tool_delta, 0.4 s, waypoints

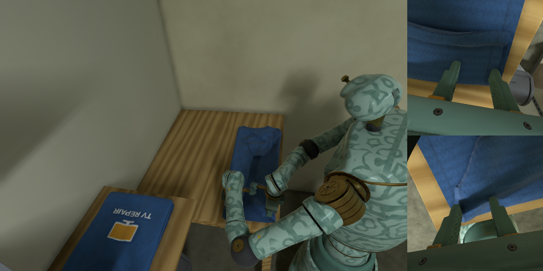R 171 1000 637, -6 99 9, 27 -7 96, 40. L 4 1009 664, -8 100 6, -26 3 -97, 43. Base. Camera 1042, -8 64 76, 99 12 0

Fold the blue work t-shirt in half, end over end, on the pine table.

R500500512 L500500513 B500500500
